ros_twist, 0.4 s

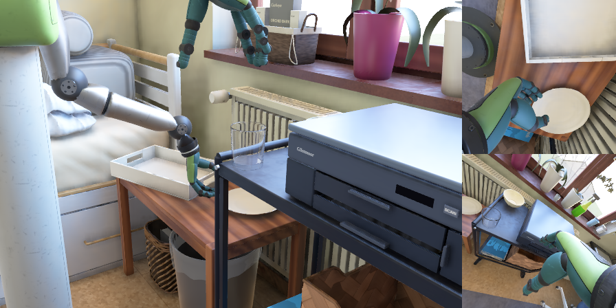R 361 -380 1037, 0 0 -100, 99 12 0, 96, tips 15 -12 123, 21 106 124, 4 106 125, -13 107 122, -28 104 102. L 533 212 562, 83 -23 -51, 49 -13 86, 41, tips 15 -19 124, 21 -75 126, 4 -75 125, -13 -75 122, -28 -76 110. Camera 165 -1038 1130, 29 89 -34, 95 -31 1

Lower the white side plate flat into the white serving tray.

right_twist: {linear: {x: 0.000, y: 0.000, z: 0.000}, angular: {x: 0.00, y: 0.00, z: 0.00}}
right_gripper: {position: 0.096}
right_thumb: {thumb_x: 0.000, thumb_y: 0.000, thumb_z: 0.000}
right_index: {index_x: 0.000, index_y: 0.000, index_z: 0.000}
right_middle: {middle_x: 0.000, middle_y: 0.000, middle_z: 0.000}
right_ring: {ring_x: 0.000, ring_y: 0.000, ring_z: 0.000}
right_little: {little_x: 0.000, little_y: 0.000, little_z: 0.000}
left_twist: {linear: {x: -0.008, y: 0.003, z: -0.050}, angular: {x: 0.08, y: 0.25, z: 0.06}}
left_gripper: {position: 0.041}
left_thumb: {thumb_x: 0.000, thumb_y: 0.000, thumb_z: 0.000}
left_index: {index_x: 0.000, index_y: 0.000, index_z: 0.000}
left_middle: {middle_x: 0.000, middle_y: 0.000, middle_z: 0.000}
left_ring: {ring_x: 0.000, ring_y: 0.000, ring_z: 0.000}
left_little: {little_x: 0.000, little_y: 0.000, little_z: 0.000}
